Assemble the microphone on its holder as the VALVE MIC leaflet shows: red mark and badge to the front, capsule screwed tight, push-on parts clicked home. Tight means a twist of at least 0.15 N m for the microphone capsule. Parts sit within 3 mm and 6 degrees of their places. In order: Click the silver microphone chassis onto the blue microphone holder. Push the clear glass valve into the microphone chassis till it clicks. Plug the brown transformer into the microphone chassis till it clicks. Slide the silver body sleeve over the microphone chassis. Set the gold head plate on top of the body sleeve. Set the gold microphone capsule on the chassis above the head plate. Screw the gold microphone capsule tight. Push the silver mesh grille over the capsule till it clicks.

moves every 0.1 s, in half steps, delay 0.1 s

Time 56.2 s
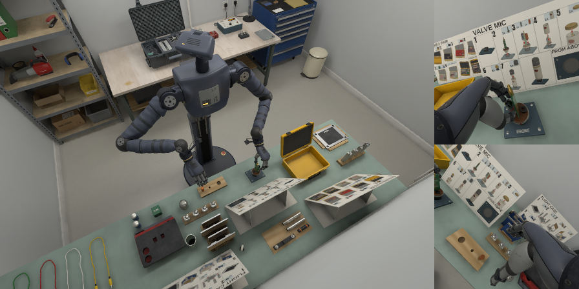C555 R468778392500600501565500424096t515488623i521606624m504606625r487607622l472604602e371734420 L561813424481592466435514574030t515475624i523430625m506431625r490459562l479460556e579766536

L502488501r500500502l500500502
L504474502r500500502
L507458505i500501500
L516446509l500500501
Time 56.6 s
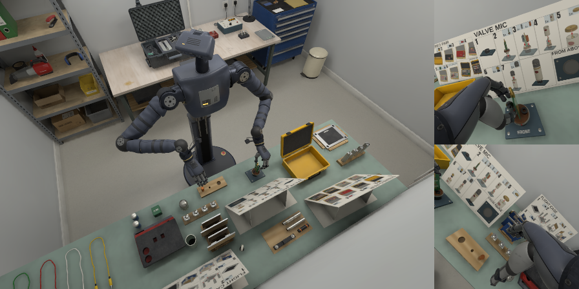C555 R468778392500600501565500424096t515488623i521606624m504606625r487607622l472604602e371734420 L561809424481592466434514574030t515476624i523430625m506431625r490459565l478460558e581765536

L532448517r500500501e540460514
L544454525e545450523
L543464522l501501501e536454523
L530474517e525466519
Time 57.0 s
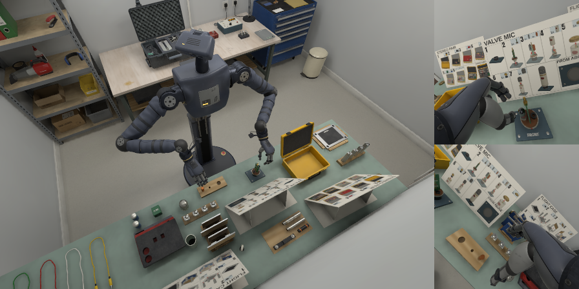C555 R468778392500600501565500424096t515488623i521606624m504606625r487607622l472604602e371734420 L569798428481592466434514574030t515476624i523431625m506431625r490459566l478460559e589755540

L516486509
hold
hold
hold
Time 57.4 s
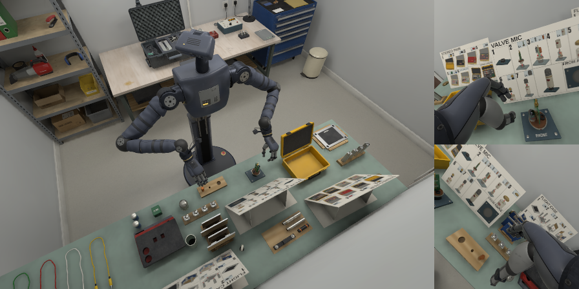C555 R468778392500600501565500424096t515488623i521606624m504606625r487607622l472604602e371734420 L572795430481592466435514574030t515476624i523431625m506431625r490460566l479461560e591753541

hold
hold
Rr500499500
Ri501500500m501500500r500480501l501492504
Ri502500500r501448487l503463506
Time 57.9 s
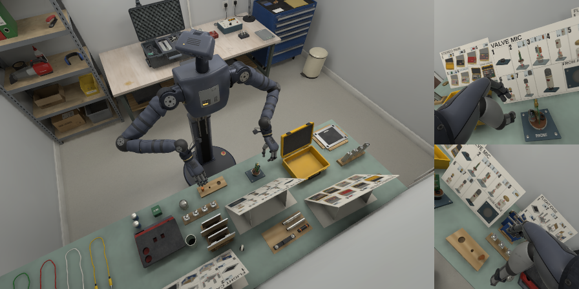C555 R468778392500600501565500424096t515488623i521606624m504606625r488602622l472603603e371734420 L572795430481592466435514574030t515476624i523431625m506431625r490460566l479461560e591753541

Rm502500500r502437457l507439486
Ri502500500r502457447l506445457
Rr502485460l504473453
Rr501498486l501496471
